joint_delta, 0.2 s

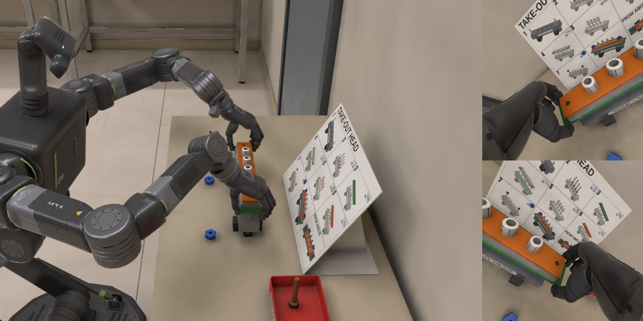R joints 103 24 -84 91 -117 76 -122, 598 -31 938, 2 1 -100, 98 20 2, 49, tips 15 15 124, 21 79 126, 3 78 126, -12 72 122, -27 73 109. L joints 102 57 -82 113 61 -85 67, 539 259 938, 2 1 -100, -98 -21 -2, 49, tips 15 -15 124, 21 -79 125, 4 -79 125, -13 -72 122, -28 -75 109. Torso joints 192. Base. Camera 689 -1034 1773, -10 82 -56, 99 14 3

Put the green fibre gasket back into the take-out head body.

R491503495506491493506485t500519497i499489498m501492498r500500500l500500500 L489503497506489507506485t501482497i500510499m500508498r500499500l500500500 B500500500
